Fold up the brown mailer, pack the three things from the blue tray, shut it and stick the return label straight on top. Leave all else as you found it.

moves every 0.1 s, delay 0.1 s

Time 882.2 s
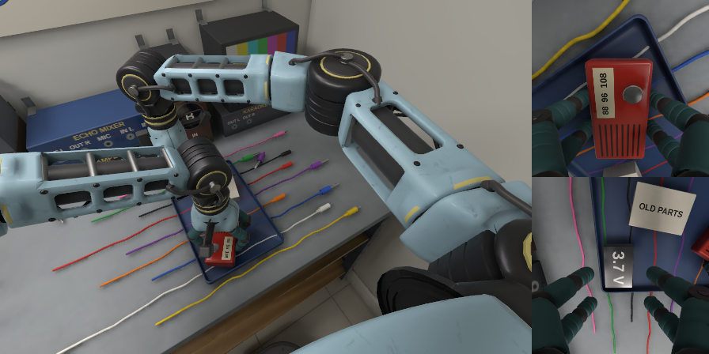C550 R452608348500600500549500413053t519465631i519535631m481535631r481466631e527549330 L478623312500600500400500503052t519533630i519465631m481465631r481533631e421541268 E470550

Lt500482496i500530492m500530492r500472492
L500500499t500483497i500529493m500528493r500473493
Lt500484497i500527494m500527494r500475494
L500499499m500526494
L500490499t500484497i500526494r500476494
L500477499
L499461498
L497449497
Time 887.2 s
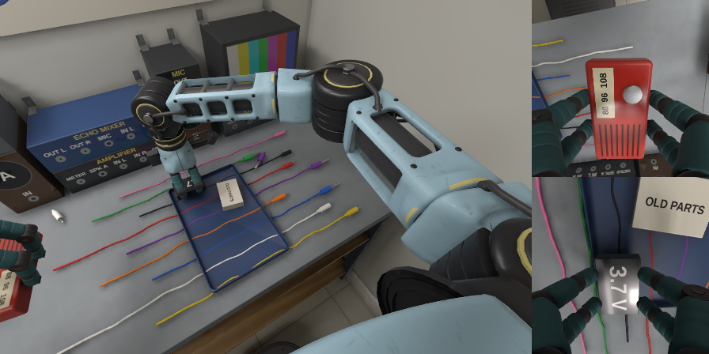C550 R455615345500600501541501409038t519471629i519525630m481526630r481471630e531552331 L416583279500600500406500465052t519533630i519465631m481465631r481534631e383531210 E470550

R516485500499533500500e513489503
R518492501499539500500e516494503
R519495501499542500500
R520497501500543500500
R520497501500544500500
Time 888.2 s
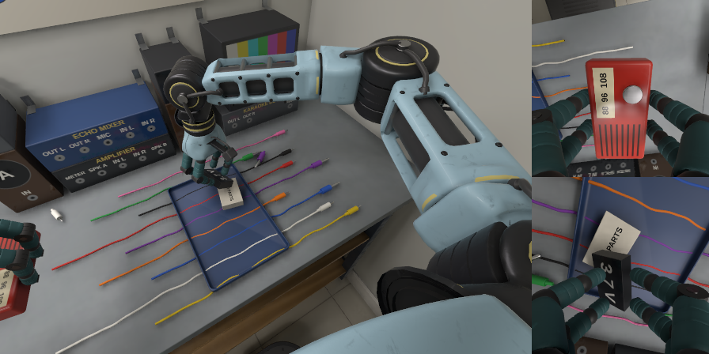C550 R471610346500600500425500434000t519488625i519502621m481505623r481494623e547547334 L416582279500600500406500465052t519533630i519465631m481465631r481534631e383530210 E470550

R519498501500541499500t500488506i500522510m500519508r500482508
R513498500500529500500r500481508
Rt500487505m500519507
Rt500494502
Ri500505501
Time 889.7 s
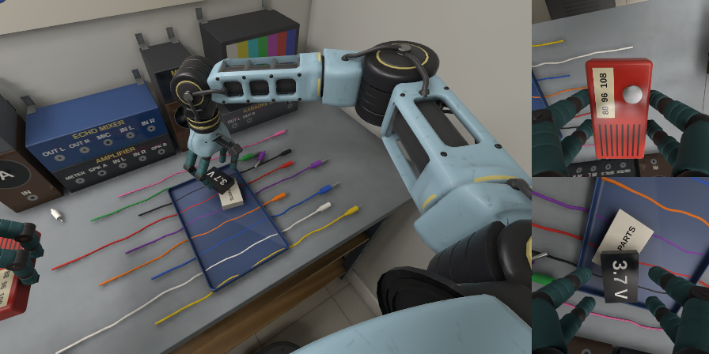C550 R471613349501600499438500421058t519463631i519537631m481536631r481463631e546549334 L416582279500600500406500465052t519533630i519465631m481465631r481534631e383530210 E470550

R501518499t500502500i500498500m500498500r500502500
R501513499t500512500i500488500m500488500r500512500
R501507499
Rt500505500i500492499m500492499r500508499
Rt500512497i500480495m500480495r500520495
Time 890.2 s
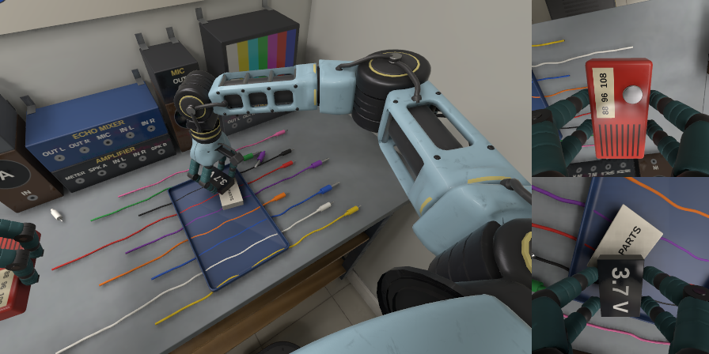C550 R471618349500600500439500421042t519471631i519529631m481529631r481471631e545551334 L416582279500600500406500465052t519533630i519465631m481465631r481534631e383530210 E470550

Rt500521493i500467487m500467487r500532487
Rt500524492i500464485m500464485r500536485
Rt500522493i500466486m500466486r500534486
Rt500521493i500468487m500468487r500533487
Rt500520493r500532487
Rt500519494i500469488m500469488r500531488
hold
R501500499
Rr500530488
hold
R501496500
R501489500
R504487496501508501500
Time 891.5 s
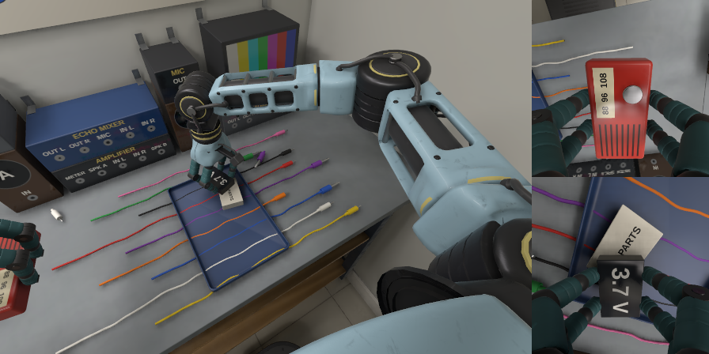C550 R471617349500600500439500421039t519473630i519528631m481527631r481473631e545551334 L416582279500600500406500465052t519533630i519465631m481465631r481534631e383530210 E470550

R508490492501518500500
R512495488500526500500
R514497487500530500500
R514498487500531500500
R514497487500530500500e514494499
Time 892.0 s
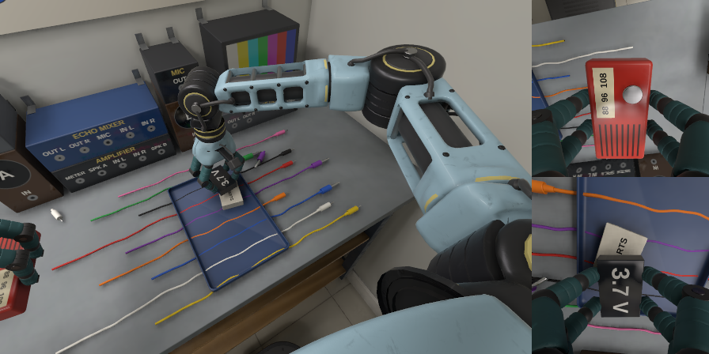C550 R475614345500600501417500444039t519473630i519528631m481527631r481473631e551549334 L416582279500600500406500465052t519533630i519465631m481465631r481534631e383530210 E470550

R511498490499523500500
hold
hold
hold
R501503499
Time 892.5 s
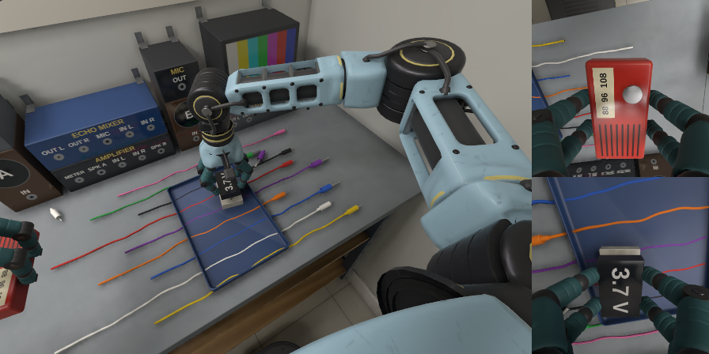C550 R478613342500600500406500467039t519473630i519528631m481527631r481473631e554547334 L416581279500600500406500465052t519533630i519465631m481465631r481534631e383530210 E470550

R501507499
R501511499
R501512499t500514496i500477492m500477492r500523492
Rt500505499i500492498m500492498r500508498
R501503500t500499500i500501500m500501500r500499500
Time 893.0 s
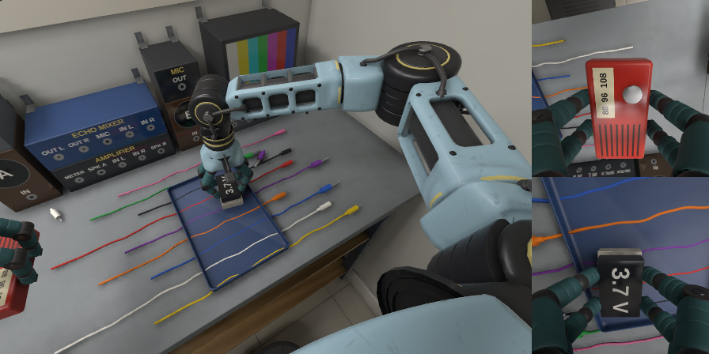C550 R478617342500600500406500467039t519473630i519528631m481528631r481472631e553549334 L416581279500600500406500465052t519533630i519465631m481465631r481534631e383530210 E470550

Rt500497500i500503500m500503500r500497500
Rt500495500i500505500m500505500r500495500
Rt500489500i500510500m500510500r500490500
Rt500491501
Rt500494501i500506500m500506500r500494500
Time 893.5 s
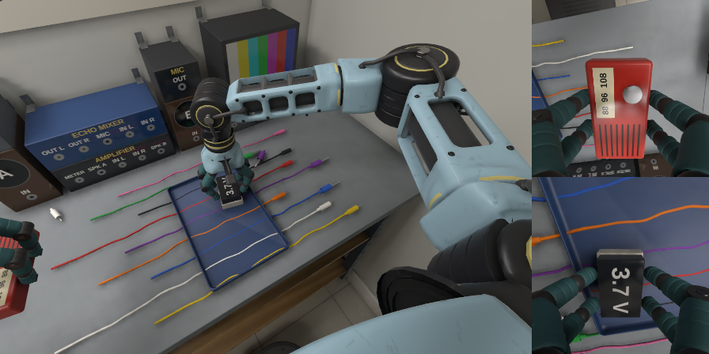C550 R478618343500600500406500466054t519465630i519535631m481535631r481465631e553549334 L416581279500600500406500465052t519533630i519465631m481465631r481534631e383530210 E470550

Ri500502500
hold
Rt500501500
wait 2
R500499499
R501499498
R502501494
R503504490
R502509490
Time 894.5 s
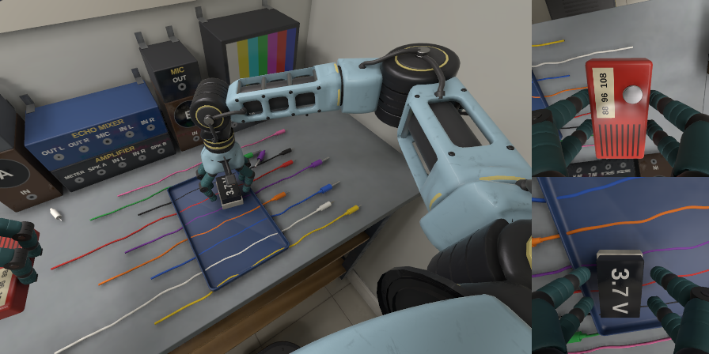C550 R478618342500600500406500467061t519462631i519539631m481538631r481462631e554549334 L416581279500600500406500465052t519533630i519465631m481465631r481534631e383530210 E470550

R501513494t500506500i500494500m500494500r500506500
R501510498t500502500i500496500m500496500r500504500
R501506499t500511499i500483498m500483498r500517498
Rt500505500i500495500m500495500r500505500
R501500499t500505500i500495500m500495500r500499500
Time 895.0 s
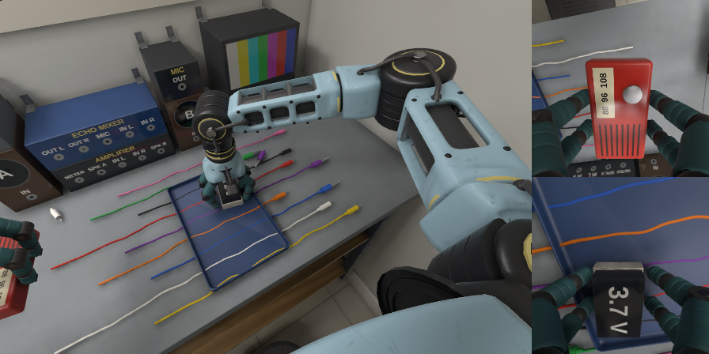C550 R479622340500600500406500467047t519468631i519531631m481531631r481468631e554551334 L416581279500600500406500465052t519533630i519465631m481465631r481534631e383530210 E470550

Rt500506499i500490499m500490499r500511499
Rt500516496i500474493m500474493r500527493 Lt500485498r500477495
Rt500526491i500462484m500462484r500540484
Rt500525492
Rt500522493i500466486m500466486r500535486
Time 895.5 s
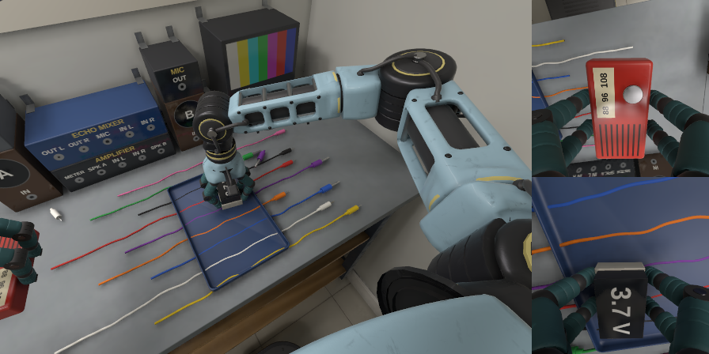C550 R479622340500600500406500467043t519470630i519529631m481529631r481470631e554551334 L416581279500600500406500465052t519533631i519465631m481466631r481534631e383530210 E470550

Rt500520494i500469488m500469488r500531488
Rt500518495i500471490m500470490r500530490
Ri500472490m500472490r500528490 Li500525494m500524494
Rt500517496r500528491
Ri500473491m500473491r500527491
R501490499t500516496
R501477499
R501461499
R502451499500498500500
R504449498500493500500
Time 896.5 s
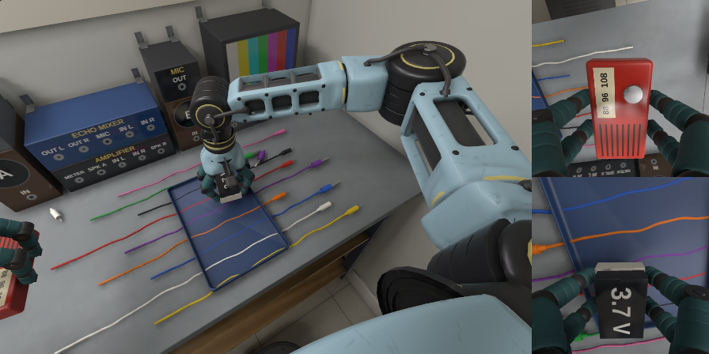C550 R479610340500600500406500466043t519470630i519529631m481529631r481470631e555546334 L416581279500600500406500465052t519533631i519465631m481466631r481534631e383530210 E470550

R508454497500487499500
R512463495500478499500
R516471493500471500500
R519478492500465500500
R520482491500462500500e518493496
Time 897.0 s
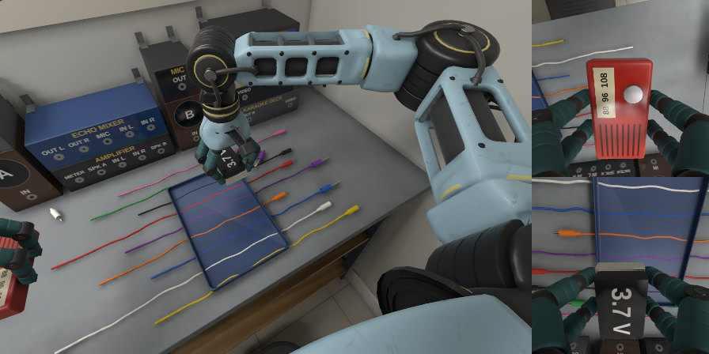C550 R484594338499600500423500436043t519470630i519529631m481529631r481470631e561541332 L416581279500600500406500465052t519533631i519465631m481466631r481534631e383530210 E470550

R521484491500460499500
R521484491500460499500
R521484490500460499500
R521484490499460499500
R522484490499460499500
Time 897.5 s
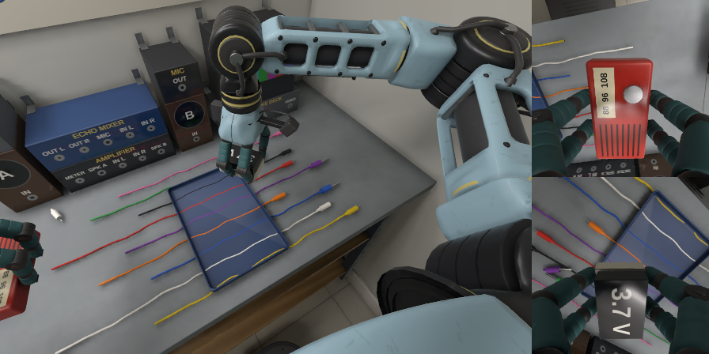C550 R493588334500600500475500403043t519470630i519529631m481529631r481470631e569540330 L416581279500600500406500465052t519533631i519465631m481466631r481534631e383530210 E470550

R521484491500460500500
R521484491500460500500
R520485491500462500500
R514490494500474499500
R507495496
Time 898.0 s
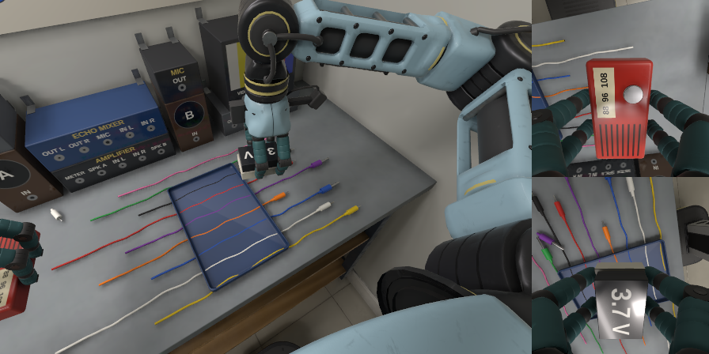C550 R502582330499600500532500405043t519470630i519529631m481529631r481470631e577541328 L416581279500600500406500465052t519533631i519465631m481466631r481534631e383530210 E470550

hold
hold
hold
hold
B498505500
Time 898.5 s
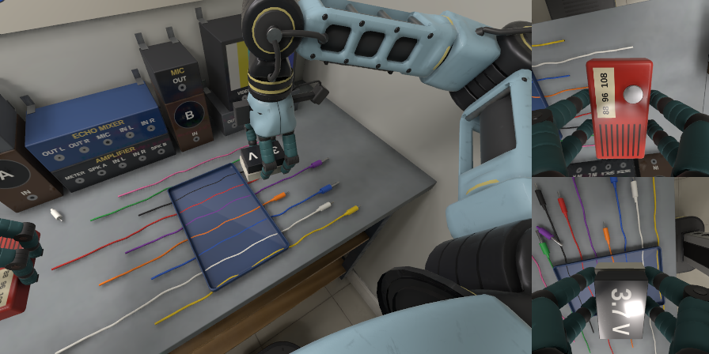C550 R502581330500600500535500406043t519470630i519529631m481529631r481470631e577541328 L416581279500600500406500465052t519533631i519465631m481466631r481534631e383530210 E470550

B494515499
B490526499
B487535499
B484544498
B481551497
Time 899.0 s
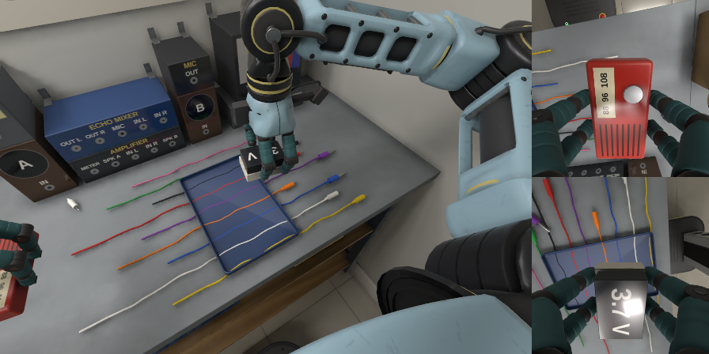C550 R502581330500600500535500406043t519470630i519529631m481529631r481470631e576541327 L416581279500600500406500465052t519533631i519465631m481466631r481534631e383530209 E470550

B478556497
B477560498
B476562498
B476562497
B477560497
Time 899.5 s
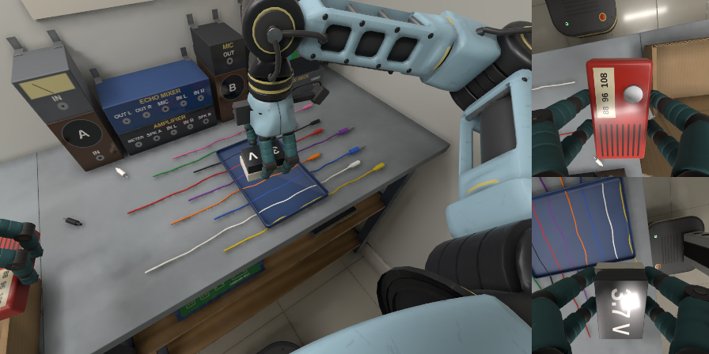C549 R502581330500600500535500406043t519470630i519529631m481529631r481470631e577541328 L416581279500600500406500465052t519533631i519465631m481466631r481534631e383530210 E470550

B479556498
B481550498
B484542498
B487534498
B490525499
